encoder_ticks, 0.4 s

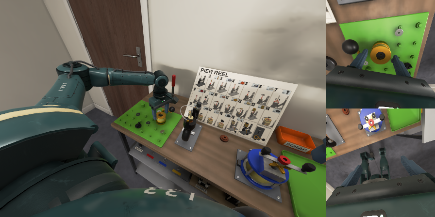R joints 131 45 -94 119 -53 98 -105, 317 -154 317, 0 0 -100, 0 -100 0, 110. L joints 91 64 -101 100 88 -80 -67, 454 336 59, 0 0 -100, -97 23 0, 71. Torso joints 335. Base. Head 37 40. Camera 97 51 484, 61 46 -64, 60 -80 0
3539,2565,974,3403,1450,3159,855,110,3078,2771,903,3190,3055,1138,1290,71,335,0,0,2048,2469,2504

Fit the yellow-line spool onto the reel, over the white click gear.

3540,2565,974,3403,1450,3159,855,110,3078,2771,903,3190,3055,1138,1290,47,335,0,0,2048,2467,2504
